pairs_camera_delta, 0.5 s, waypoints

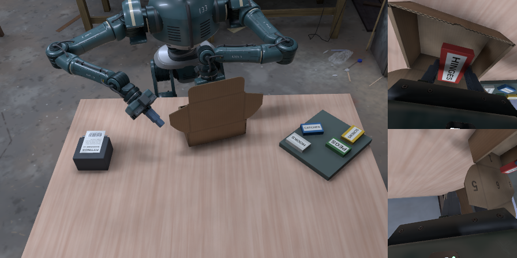R -120 -21 1332, 71 70 5, 58 -62 53, 0. L 77 -93 1467, 15 87 48, 95 -25 16, 58. Base. Camera 1896, -6 -69 -72

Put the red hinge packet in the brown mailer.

R: position x=+0 y=-1 z=+0 rotation rx=+0.0 ry=+0.0 rz=-0.1 grip=+1 | L: position x=-37 y=+67 z=+50 rotation rx=-0.2 ry=+0.2 rz=+0.5 grip=-3 | base forward=+0 left=+0 turn_left=+0.0
